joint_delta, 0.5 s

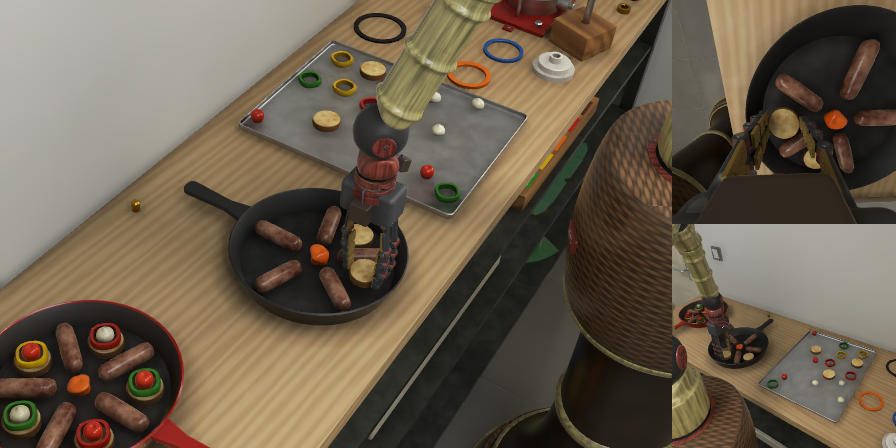R joints -9 27 43 88 0 23 -53, 548 81 57, -1 0 -100, 88 -48 -1, 50. Torso joints 411. Base. Camera 621 1237 1226, -1 -73 -68, -100 -5 7

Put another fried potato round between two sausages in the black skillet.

R499524506486497486509515 B500500500
